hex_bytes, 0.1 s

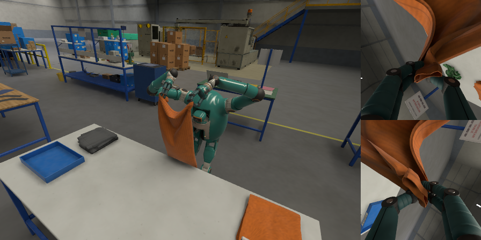R -96 369 1052, -24 48 -85, 25 -81 -53, 0, tips 0 -3 141, 12 6 145, -12 5 145. L 78 366 944, -64 47 -61, 57 82 3, 0, tips 0 8 145, 12 -2 145, -12 -3 148. Base. Camera 909, 2 45 89, 100 -5 0

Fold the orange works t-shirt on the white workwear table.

7E080087481D810809FFF8008008008008008008008008007DD8058737DF810801FFF800800800800800800800800800800800800
